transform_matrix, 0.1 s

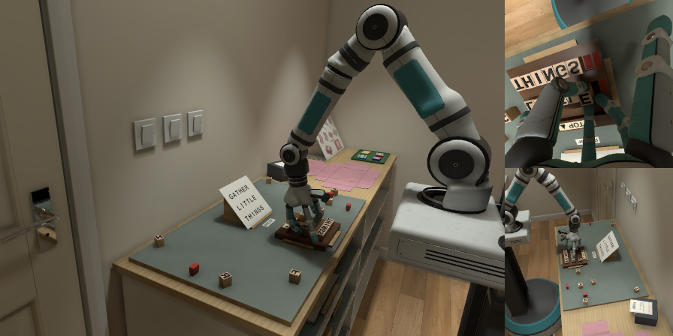R 438 -69 61, -19 -5 -98, 93 31 -20, 23, tips 0 -19 147, 108 -36 133, 11 15 146, -12 18 147, -106 -35 135. Base. Camera 122 889 566, 45 -84 -30, -88 -48 3
matrix: -0.317 0.929 -0.193 0.438 0.948 0.313 -0.054 -0.069 0.010 -0.200 -0.980 0.061; gripper: 0.023; thumb: 0.000 -0.019 0.147; index: 0.108 -0.036 0.133; middle: 0.011 0.015 0.146; ring: -0.012 0.018 0.147; little: -0.106 -0.035 0.135
base: 0.000 0.000 0.000

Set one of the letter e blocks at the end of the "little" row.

matrix: -0.317 0.939 -0.131 0.437 0.948 0.313 -0.054 -0.069 -0.010 -0.141 -0.990 0.057; gripper: 0.009; thumb: 0.000 -0.017 0.145; index: 0.109 -0.036 0.133; middle: 0.010 0.015 0.146; ring: -0.010 0.014 0.145
